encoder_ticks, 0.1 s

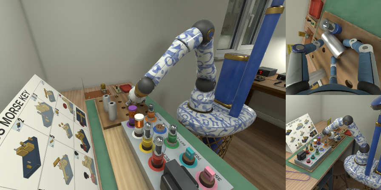R joints -25 29 -21 110 -47 62 -52, 482 -129 69, -3 -77 -64, 2 64 -77, 59, tips 0 -37 146, 32 19 147, -33 19 146. Torso joints 577. Base. Camera 704 531 434, -36 -83 -44, -92 39 1
1762,2377,1814,3296,1518,2752,1454,59,0,-37,146,32,19,147,-33,19,146,577,0,0,2048

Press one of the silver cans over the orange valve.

1765,2384,1816,3307,1514,2733,1463,51,0,-33,146,29,17,147,-29,17,146,577,0,0,2048
